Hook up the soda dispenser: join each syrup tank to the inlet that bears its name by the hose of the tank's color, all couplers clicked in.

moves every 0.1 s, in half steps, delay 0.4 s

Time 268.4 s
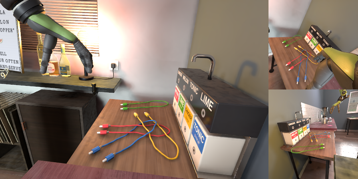C520 R449524348500600500592500540096t515488623i521606624m504606625r487607622e432414299

hold
Rm500498500
Ri498500500m500481499r500489501
Ri496500500m500456485r500458494
Ri495500500m502444462r502436467
Rm502458456r503448447
Ri498500500m502481468r502476456
Rr501496478
Rm500498493r500499493
Rt500501500i499499500m500500495r500500495
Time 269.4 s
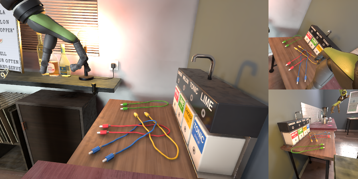C520 R449524348500600500592500540074t515488623i516605624m505548592r489543592e432414299

R499508492503504503500t500509501i499491501
R496520478507508508500t500513501i500489501
R493536460513514512500t500515501i500485501
R489550444518520514500t500513500i500487500
R486560435521524516500t500513500i500487500
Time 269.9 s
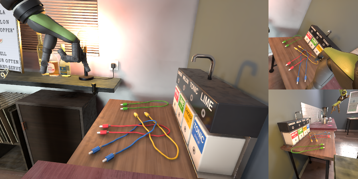C520 R449524348500600500592500540070t515489623i515604624m506543575r490540567e432414299

R483566434523526515500t500514500i500488500
R481564439523524515500t500513500i500488500
R481558445521522511500t500510500i500488500
R482548453518518508500t500509500i500495500
R485540461515516505500t500507500i500495500
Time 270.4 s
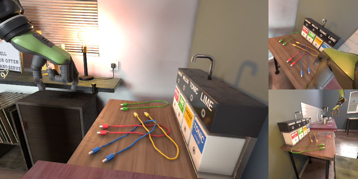C520 R446536336490598516597506525039t515510624i515583625m506544574r490540566e421429278

R490526474508510505500t500502500i500496500
R496514489503506503500t500499500i500498500
Rt501508498i501491498m500500499r500500498
R501500504t500501500i500499500m500500501r500501500
Rt500507499i500493499m500500499r500500499
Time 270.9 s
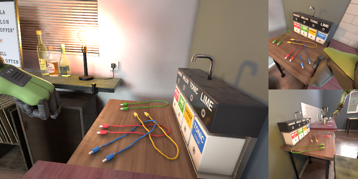C520 R441549324486593534599511509018t515525624i515571625m506543574r490540566e399448262

Rt499498501i499502501m500500501r500500501
Ri499502500 B501500501
B510500506
Rt500498500i500502500 B524500515
B540501526
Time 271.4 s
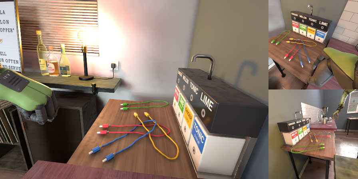C520 R441550324486593535599512508010t515529624i516564625m506543574r490540566e398449261

B552502534
B558502538
B558502536
R496498501 B552502533
B542501526
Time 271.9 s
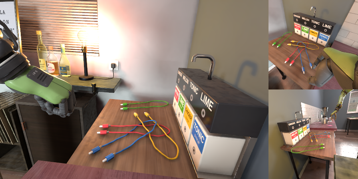C520 R452549333485593534598511513015t515526624i515567625m506543575r490540566e409449267

B527501516
B512500507
R493498494 B502500509
B499500519
B499500535
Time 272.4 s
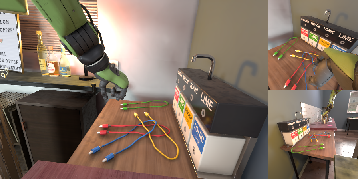C520 R482550362480593532596513525015t515526624i515567625m506543575r490540566e449449292

R502498506 B499500549
R505500509500498500500 B500500560
B500500568
B500500574
B500500578
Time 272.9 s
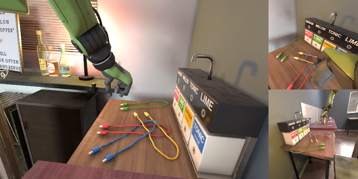C520 R483549372478593530594512533015t515526624i515567625m506543575r490540566e457449300

B500500580
R501498502 B500500578
B500500575
B500500569
B500500560
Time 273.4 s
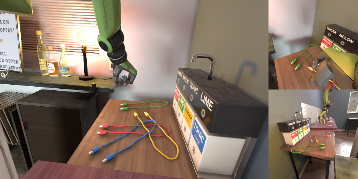C520 R483549404470593523581512557015t515526624i515567625m506543575r490540566e477449328

R497500499 B500500549
B500500536
B500500522
R501500497
R501500497500502500500
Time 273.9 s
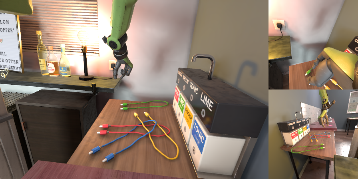C520 R477549430466593516567512573015t515526624i515567625m506543575r490540566e487449352

hold
hold
hold
hold
hold
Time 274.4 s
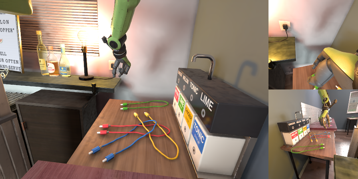C520 R475549436465593514563512577015t515526624i515567625m506543575r490540566e489449361

R500510500e500510500
R500524500e500524500
R500542500e499540498
R498552501e497550493
R499560503e496556489
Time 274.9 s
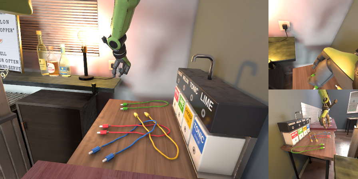C520 R475550436465593514563512576015t515526624i515567625m506543575r490540566e489449361

R500556504e498552494
R500554504e499548496
R498554505e500548500
R498554507e499548498
R498548507e502542506
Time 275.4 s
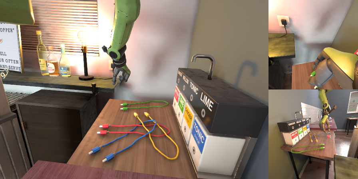C520 R475561435465592515563512577015t515526624i515567625m506543575r490540566e488460360

R498536505e505532513
hold
hold
hold
hold
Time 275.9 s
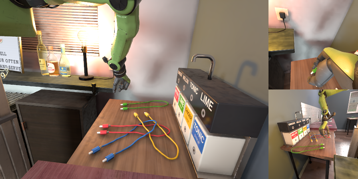C520 R475574436465593515563512576015t515526624i515567625m506543575r490540566e489474361

hold
R521510494501504504500
R546520487504510505500
R570530475508516505500
R583534466511520506500
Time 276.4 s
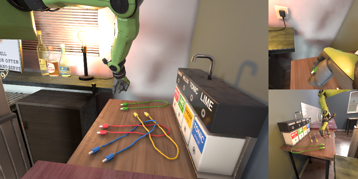C520 R474574436465593514563512576015t515526624i515567625m506543575r490540566e489474361

R594536455512522508500
R598532450514524508500
R600526447514524508500
R595516446514522508500
R583508449512520508500
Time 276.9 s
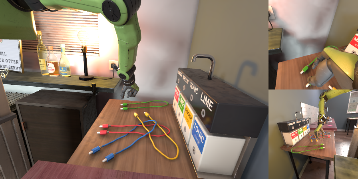C520 R490580431463590524571511569015t515526624i515567625m506543575r490540566e486479355

R568508453510518505500
R546516463507516497500
R529522476504516494500
R515516488502510495500
hold
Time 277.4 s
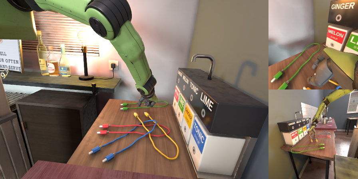C520 R513585418462583541583510555015t515526624i515567625m506543575r490540566e480489348

hold
hold
hold
R500514500500504496500
R499528498503508490500
